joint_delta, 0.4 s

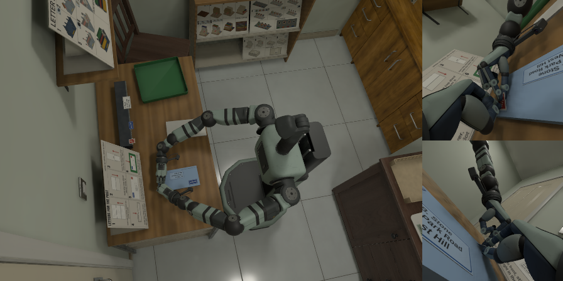R joints 72 19 91 42 6 -53 -113, 641 -1 845, 16 70 -70, 14 68 72, 0, tips 12 32 105, 14 42 105, 5 37 56, -8 35 50. L joints 102 22 48 78 -1 0 -69, 645 20 842, 25 -25 -93, -65 67 -36, 0, tips 18 -37 68, 15 -39 104, 5 -37 63, -8 -34 55. Torso joints 650. Base. Camera 587 453 2589, -13 -35 -93, -98 19 7

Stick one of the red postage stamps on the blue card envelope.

R504510500514502503503500t500499500i500502501m500500500r500500500 L492495497493502498499500t500500501i499496501m500500500r500500500 B500500500
